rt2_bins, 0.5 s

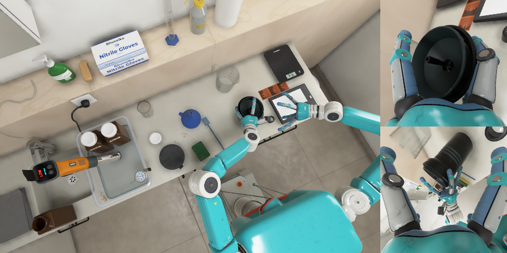R 507 -225 192, 49 72 -49, -83 57 0, 126, tips 0 -92 110, 92 0 111, 0 92 111, -92 0 111. L 575 -117 135, 69 -50 -53, -59 -81 0, 115, tips 0 64 124, 76 0 122, 0 -65 124, -86 0 117. Camera 403 285 1150, 21 -9 -97, -40 -92 0

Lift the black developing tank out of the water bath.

0 128 128 128 128 128 128 0 128 128 128 128 128 128 128 128 128 128 128 128 129 128 130 128 128 128 52 128 128 128 128 128 128 128 128 128 128 128 128
